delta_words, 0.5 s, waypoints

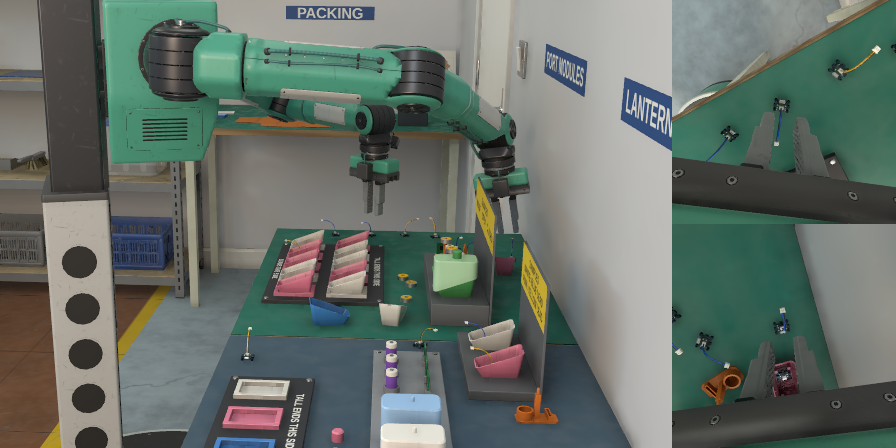R 369 511 1819, 19 98 -4, 96 -20 -22, 20. L 91 517 1991, 0 100 1, 74 1 -67, 20. Base. Camera 1382, 0 27 96, 100 -1 0

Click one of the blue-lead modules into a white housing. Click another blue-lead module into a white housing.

R right 6 down 24 near 8 tipaway 0 L left 2 down 41 away 2 ccw 1 B500500500
